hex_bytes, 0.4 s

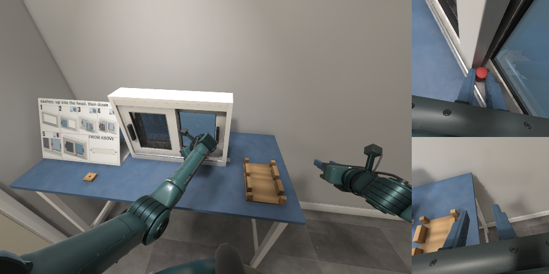R 409 399 364, 12 48 87, 99 1 -14, 39. L -98 515 542, -49 71 51, 72 0 69, 17. Base. Head 7 38. Camera 575, 0 61 79, 100 0 0

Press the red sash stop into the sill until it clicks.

800800800800800800A5F7AB801856800800800FEF800800800800800
